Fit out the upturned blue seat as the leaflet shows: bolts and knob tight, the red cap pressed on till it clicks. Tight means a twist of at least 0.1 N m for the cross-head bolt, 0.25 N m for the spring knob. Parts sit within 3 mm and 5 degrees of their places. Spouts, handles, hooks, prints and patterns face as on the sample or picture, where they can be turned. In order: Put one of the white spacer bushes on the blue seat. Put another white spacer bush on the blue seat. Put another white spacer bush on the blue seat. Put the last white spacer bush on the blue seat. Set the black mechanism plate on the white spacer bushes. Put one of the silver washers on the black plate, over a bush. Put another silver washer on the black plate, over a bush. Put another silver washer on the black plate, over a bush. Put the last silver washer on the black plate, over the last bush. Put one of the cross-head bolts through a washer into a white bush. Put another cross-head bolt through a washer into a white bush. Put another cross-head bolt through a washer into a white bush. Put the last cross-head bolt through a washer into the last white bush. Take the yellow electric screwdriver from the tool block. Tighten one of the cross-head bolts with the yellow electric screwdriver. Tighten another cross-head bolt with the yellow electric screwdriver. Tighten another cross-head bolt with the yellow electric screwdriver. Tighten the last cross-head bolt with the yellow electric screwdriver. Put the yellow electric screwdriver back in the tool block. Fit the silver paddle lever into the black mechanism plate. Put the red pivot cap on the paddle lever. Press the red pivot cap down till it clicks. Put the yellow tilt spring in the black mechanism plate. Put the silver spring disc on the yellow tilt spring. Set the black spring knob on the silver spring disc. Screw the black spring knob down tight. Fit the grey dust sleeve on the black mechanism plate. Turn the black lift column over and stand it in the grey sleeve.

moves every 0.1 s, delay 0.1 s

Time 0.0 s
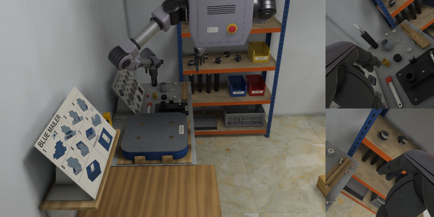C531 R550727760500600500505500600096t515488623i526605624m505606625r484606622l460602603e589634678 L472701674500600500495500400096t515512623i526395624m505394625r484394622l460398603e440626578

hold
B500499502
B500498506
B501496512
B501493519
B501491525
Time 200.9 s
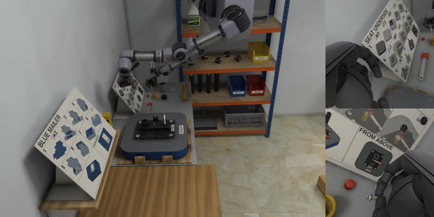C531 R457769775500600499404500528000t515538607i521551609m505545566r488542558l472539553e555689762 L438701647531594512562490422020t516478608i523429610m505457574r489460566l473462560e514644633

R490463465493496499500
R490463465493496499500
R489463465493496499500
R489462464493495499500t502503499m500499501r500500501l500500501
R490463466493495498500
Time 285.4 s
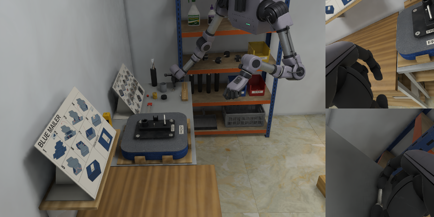C531 R505786809499600500503500600016t515524609i523566609m505544566r488541559l473539554e564684769 L581702592500600500590500544013t516473608i523434609m505456574r489460566l473462559e675684627

hold
Rt500499500i500501500
Rt500498500i500502500
Rt500497500i500503500
Rt500495501i501505500
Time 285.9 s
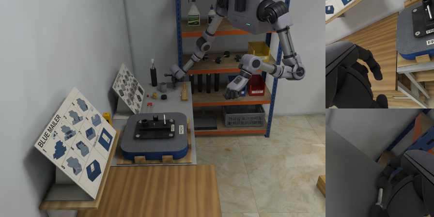C531 R505787809499600500503500600017t516523608i523567609m505544567r488541560l473539554e564684769 L581702592500600500590500544013t516473608i523434609m505456574r489460566l473462559e675684627

Rt500495501
Ri500504501
Rt499496501
hold
hold
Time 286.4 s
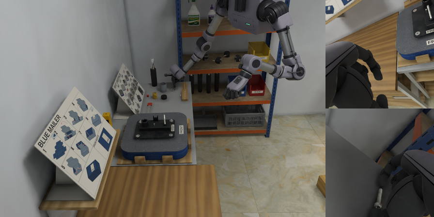C531 R506787809499600500503500600024t516519608i523572609m505544567r488541560l473539554e564684769 L581702592500600500590500544013t516473608i523434609m505456574r489460566l473462559e675684627

hold
hold
R500497499t500499501
R500491499i500500501
R500487501500497500500t500502500i500501500m500499507r500499507l500499506
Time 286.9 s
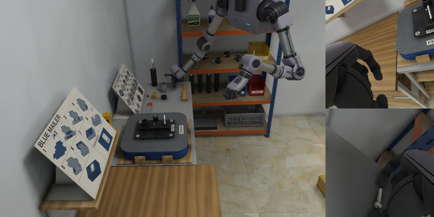C531 R506786809499600500504500600026t515517609i523573610m505544567r488541560l473539554e565684769 L581702592500600500590500544013t516473608i523434609m505456574r489460566l473462559e675684627

R500486501500493500500t500504499i500499500m500500506r500499506l500499505
R500489500500489500500m500500505r500499505l500499505
R500494500500485500500m500500502
R500497501500483500500
R500497502500482500500
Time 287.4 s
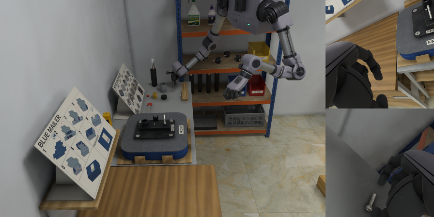C531 R506780809500600500485500599022t515521608i523572610m505544574r489540566l473537559e577686778 L581702592500600500590500544013t516473608i523434609m505456574r489460566l473462559e675684627

R499497502500482500500
R499497501500481500500
R499496501500481500500
R500497502500482500500
R500497502500482500500
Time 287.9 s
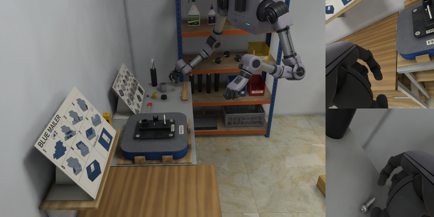C531 R505778810500600500452500588021t515521608i523572610m505544574r489540566l473537560e585686785 L581702592500600500590500544013t516473608i523434609m505456574r489460566l473462559e675684627

R500497501500482500500
R500496501499481500500
R500496502499481500500
R499496502500481501500
R499497501500482501500
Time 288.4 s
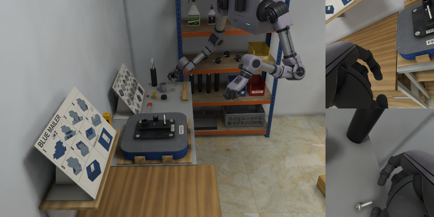C531 R505777811500600500425500566021t515521608i523572610m505544574r489540566l473537560e591684792 L581702592500600500590500544013t516473608i523434609m505456574r489460566l473462559e675684627

R499497501500482500500
R500497502500482500500
R500497501500482500500
R500496501500481500500
R499496501499482500500
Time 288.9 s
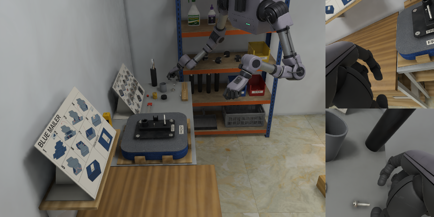C531 R505775812500600501407500537021t515521608i523572610m505544574r489540566l473537560e594681799 L581702592500600500590500544013t516473608i523434609m505456574r489460566l473462559e675684627

R499497502499483500500
R500498502500485500500
R500498500500488500500
R500498500500491500500
R500499500500494500500
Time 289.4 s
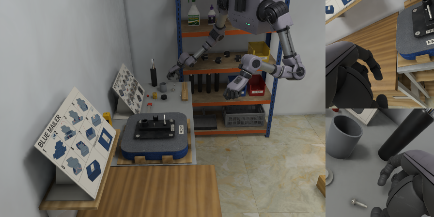C531 R505773812500600500401500510021t515521608i523572610m505544574r489540566l473537560e594678803 L581702592500600500590500544013t516473608i523434609m505456574r489460566l473462559e675684627

R500500501500497500500
R500500500
hold
hold
R500506499500501499500i500499500
R500512498500503499500t500503500i499495500
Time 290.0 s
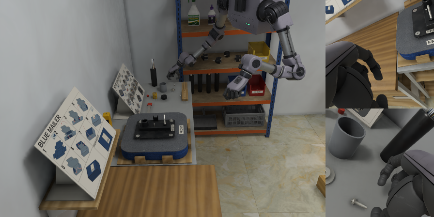C531 R505773812500600500400500506021t515521608i523572610m505544574r489540566l473537560e594677804 L581702592500600500590500544013t516473608i523434609m505456574r489460566l473462559e675684627

R500518496500505500500t500504500
R500522495500505500500t500504500i499495500
R500522496i499496500
R499519498t500502500
R500513500t500502500
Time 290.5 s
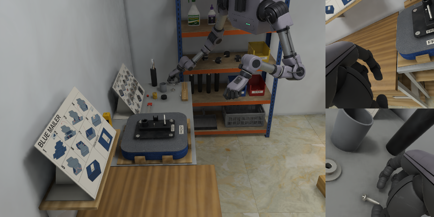C531 R505783810500600500401500512014t515525608i523565610m505544574r489540566l473537560e589682795 L581702592500600500590500544013t516473608i523434609m505456574r489460566l473462559e675684627

R500507501t500503500
R500503500t500499500i500498499
R500501500t501502499i500496498m500500498r500500498l500501498
Rt501503499i500495498m500500497r500500497l500500497
Rt501504499m500500497r500500497
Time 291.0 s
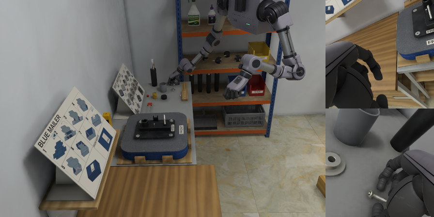C531 R505787810500600500401500512011t515527608i522563609m505544574r489540566l473537560e585683791 L581702592500600500590500544013t516473608i523434609m505456574r489460566l473462559e675684627

Rt499500501i500500502m500500502r500500502l500500502
Rt499502501i500498502
Rt499503501i499497501
Rt500505500i500495500
Rt500505500i499495500
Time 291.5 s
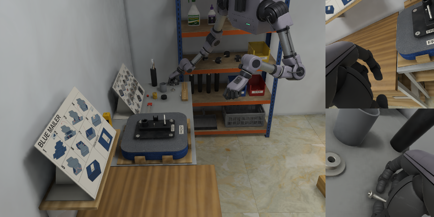C531 R504786810500600500401500512004t515531608i522558610m505544574r489540566l473538560e585683791 L581702592500600500590500544013t516473608i523434609m505456574r489460566l473462559e675684627

R500501500t500504500i499495500
Rt500503500i500495500
R501502500t500503500
R501502500t500499500i500499500
R501501500t501502499i500498498m500500499r500500499l500500499
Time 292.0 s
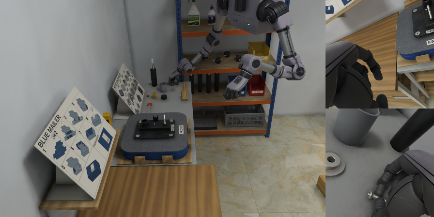C531 R504787810500600500401500512000t515536608i521551610m505544574r489540566l473538560e585683791 L581702592500600500590500544013t516473608i523434609m505456574r489460566l473462559e675684627

Rt501503499i500497498m500500497r500500497l500500497
Rt501504498i500496498
Rm500500497r500500497
Rm500500497r500500497l500500498
Rt500503499m500500497l500500498
